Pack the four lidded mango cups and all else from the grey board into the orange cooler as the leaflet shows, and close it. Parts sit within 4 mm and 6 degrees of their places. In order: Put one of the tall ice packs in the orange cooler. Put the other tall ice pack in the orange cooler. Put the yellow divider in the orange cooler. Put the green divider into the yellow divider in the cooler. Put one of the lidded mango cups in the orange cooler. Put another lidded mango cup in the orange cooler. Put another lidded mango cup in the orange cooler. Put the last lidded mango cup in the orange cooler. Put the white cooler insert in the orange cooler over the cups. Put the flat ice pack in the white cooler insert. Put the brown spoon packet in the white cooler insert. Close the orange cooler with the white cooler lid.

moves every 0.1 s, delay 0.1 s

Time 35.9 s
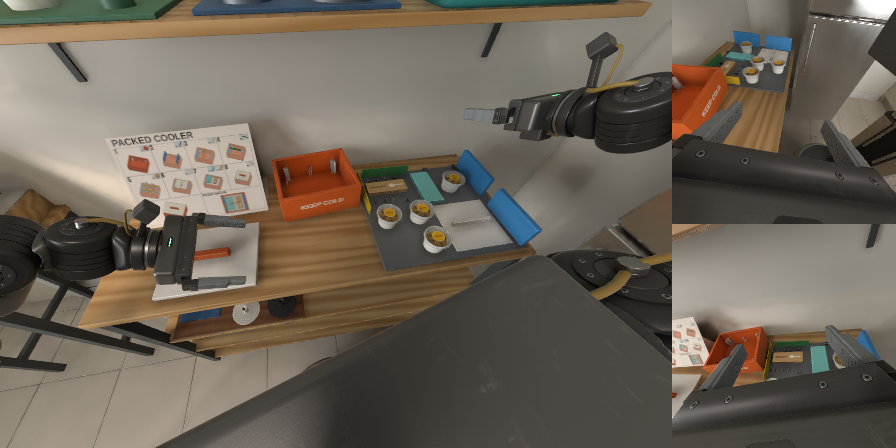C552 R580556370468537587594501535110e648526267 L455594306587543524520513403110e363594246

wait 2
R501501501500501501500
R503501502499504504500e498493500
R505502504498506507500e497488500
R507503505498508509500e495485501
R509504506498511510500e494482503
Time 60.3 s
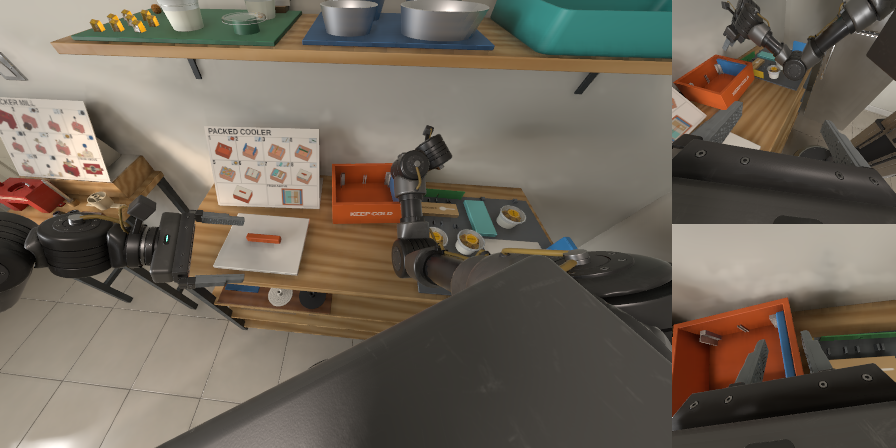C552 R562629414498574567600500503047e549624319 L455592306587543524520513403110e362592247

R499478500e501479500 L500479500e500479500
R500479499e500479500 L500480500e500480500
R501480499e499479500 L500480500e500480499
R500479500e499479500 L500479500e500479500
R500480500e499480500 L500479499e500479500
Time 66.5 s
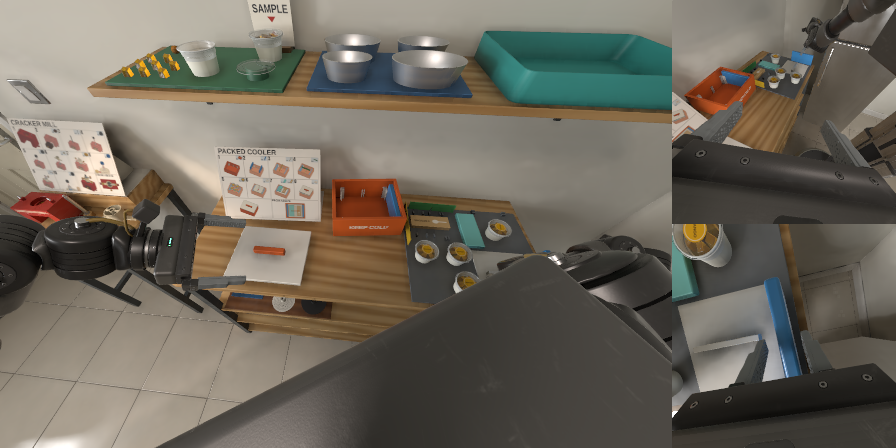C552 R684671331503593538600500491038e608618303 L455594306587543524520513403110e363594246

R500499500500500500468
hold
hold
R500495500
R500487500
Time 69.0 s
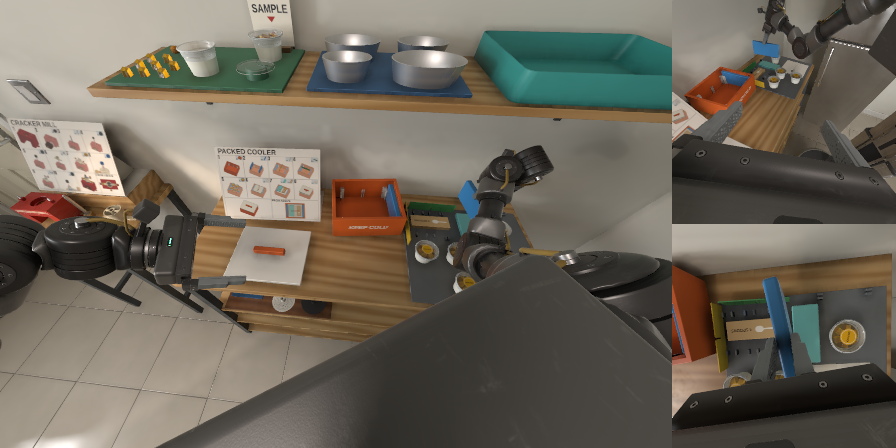C552 R621642394498593537600500505020e585620319 L455594306587543524520513403110e363594246

R450494524
R449494522501499500500
R449494520
R447494518500499500500
R447494517
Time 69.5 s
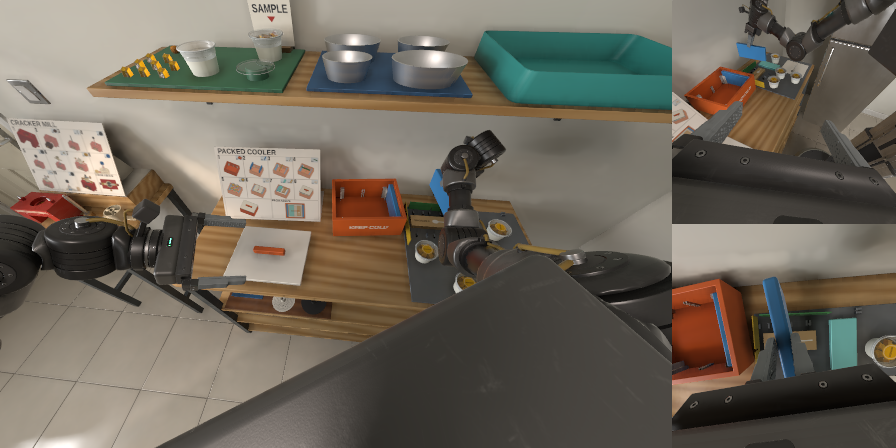C552 R594640406498593537600499506020e575618325 L455594306587543524520513403110e363594246

R447496515
R447496513
R446496511
R446497509500500501500
R445497508
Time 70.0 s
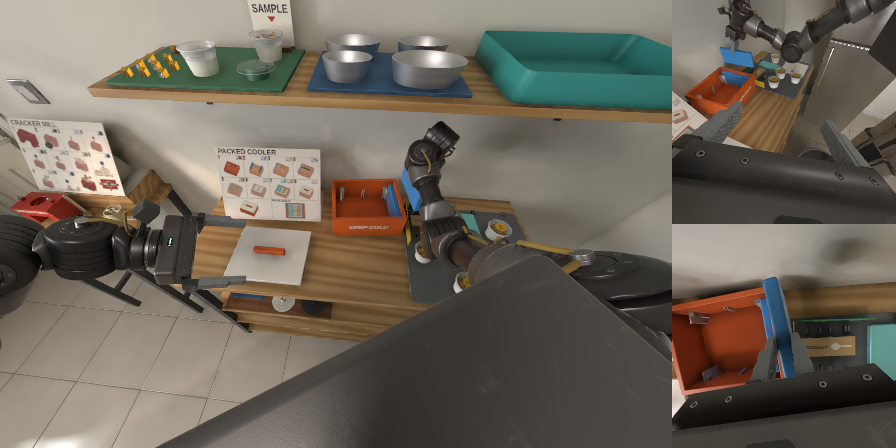C552 R566638414498593537600499507020e563616330 L455594306587543524520513403110e363594246

R444498506
R444498504500501500500e473497503
R444498502e472496503
R446499501501501500500e471494504
R446499500501501500500e469492504
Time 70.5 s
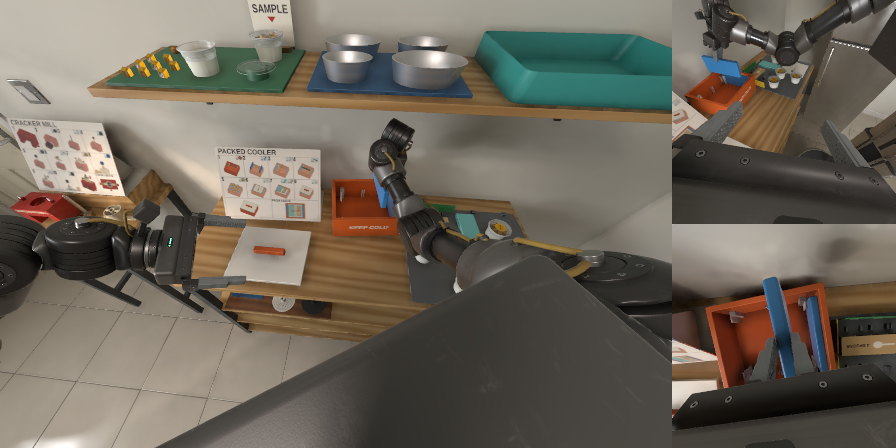C552 R536638416499593537600499505020e548613332 L455594306587543524520513403110e363594246

R445499499500501500500e467491503
R448499497500501501500
R453500496500502501500
R461502496
R469505497
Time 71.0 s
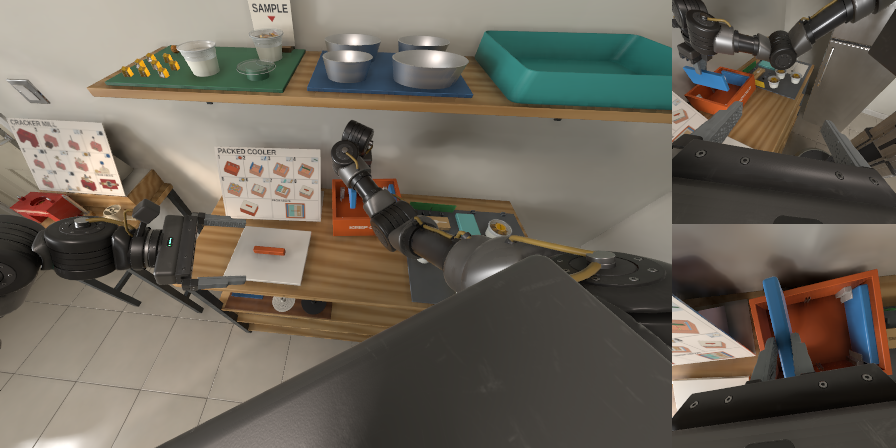C552 R509639416499593537600500502020e531608332 L455594306587543524520513403110e363594246

R481509498500500500500e477495495
R491510499
R497508499
R500504499
hold
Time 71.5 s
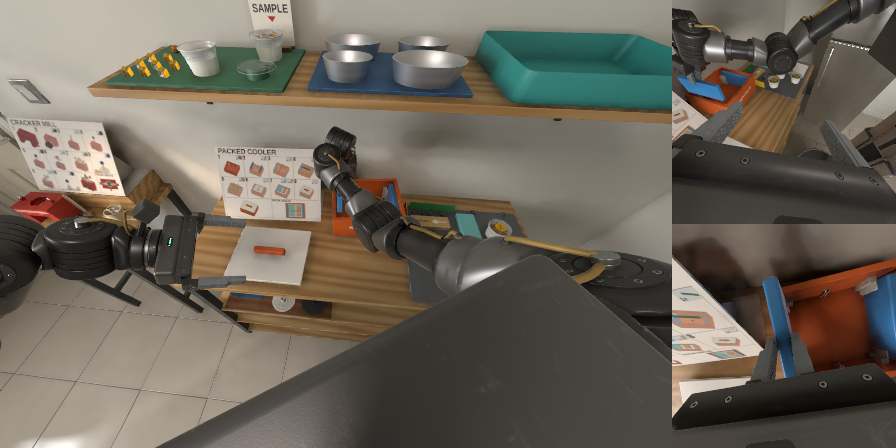C552 R502644415499593537600500502020e524607330 L455594306587543524520513403110e363594246

hold
R500499499
hold
hold
R500499499499500500500
R501501498
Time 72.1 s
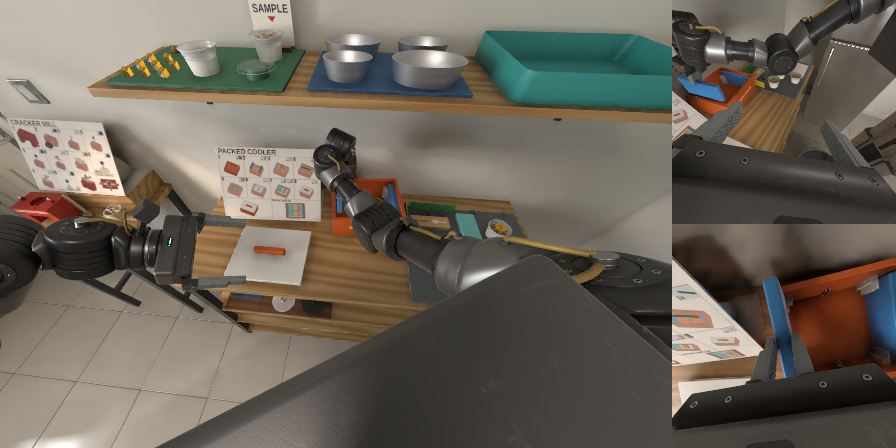C552 R502644415499593536600500502020e524607330 L455594306587543524520513403110e363594246

R501504497498500500500
R500507497
R499510498499500500500
R500515498
R501518499
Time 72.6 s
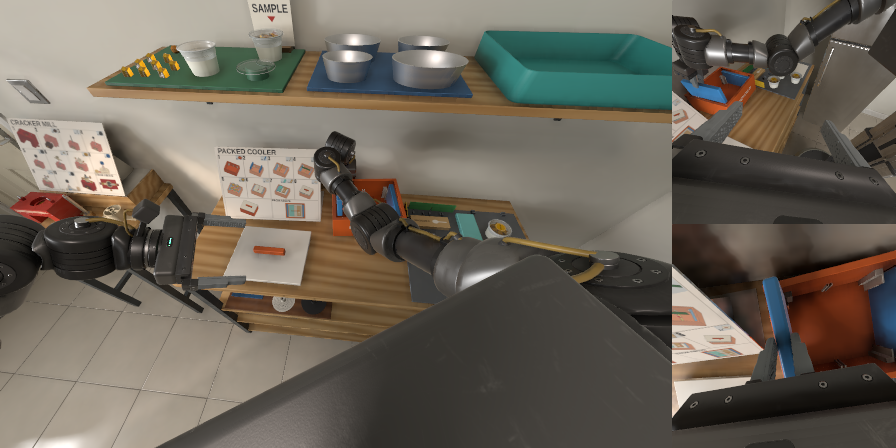C552 R502649414499594534600500502020e523608328 L455594306587543524520513403110e363594246

R501520499
R500521499
R500521499
R500518499
R501516500
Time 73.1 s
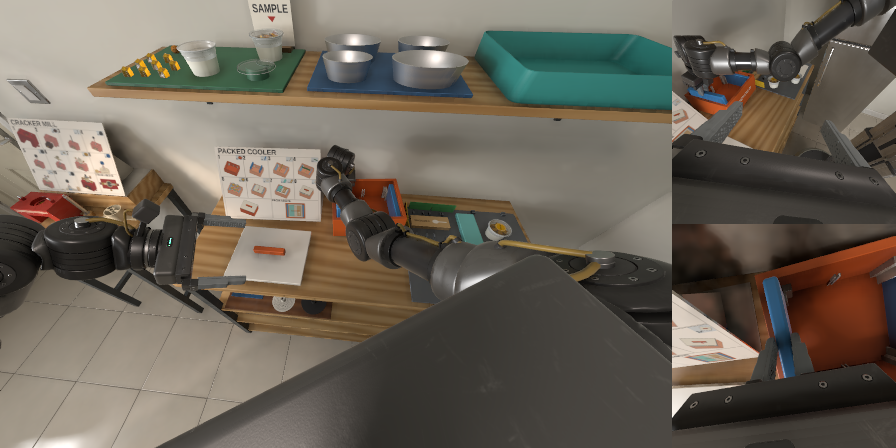C552 R502661414499594534600500502020e520610325 L455594306587543524520513403110e363594246

R501512500e495498499
R501509499
R500504499
R501501500500500499512
R500499500
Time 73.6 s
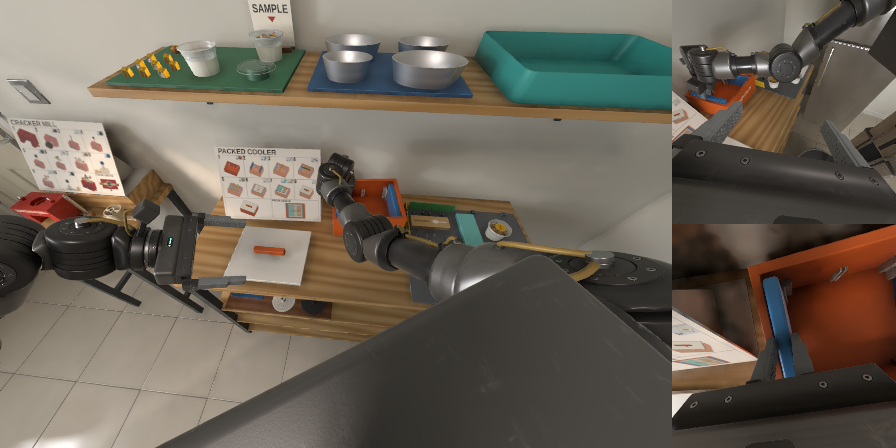C552 R502665414500594534600500502024e518610324 L455594306587543524520513403110e363594246

hold
hold
hold
hold
R502489497
R505479494
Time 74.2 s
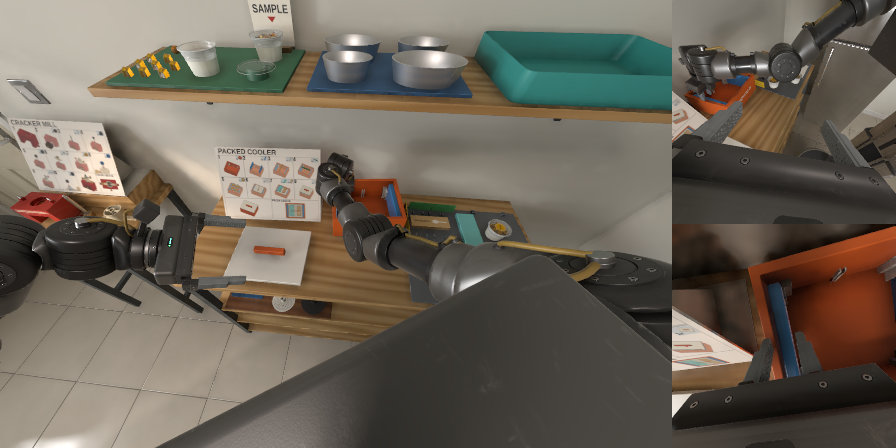C552 R502665414500594534600499502032e519610324 L455594306587543524520513403110e363594246

R516479490501501500500
R529485485502502500477
R541493482503502500500e539527492
R547498481503502501500e548528490
R550502481503502500500e556527487
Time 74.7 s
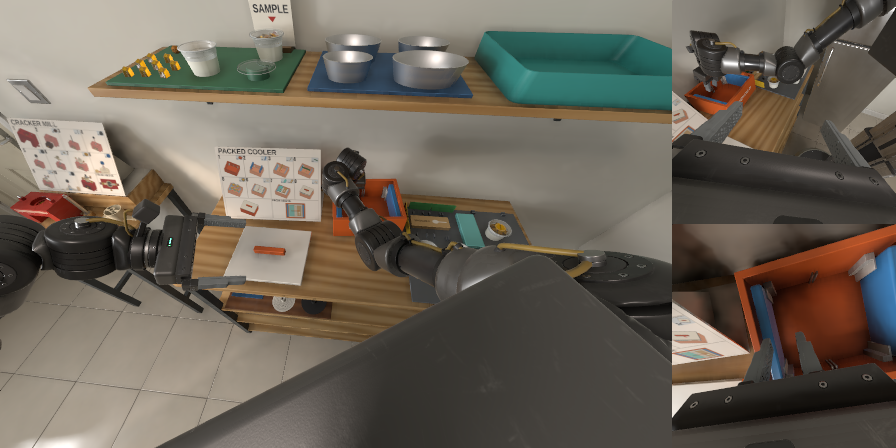C552 R516656407501592538600499500032e534620321 L455594306587543524520513403110e363594247

R550501481503502500500e556523484
R551501480503502500500e553521479
R551501480503502500500e546519477
R550501480503502500500
R549501481504502500500
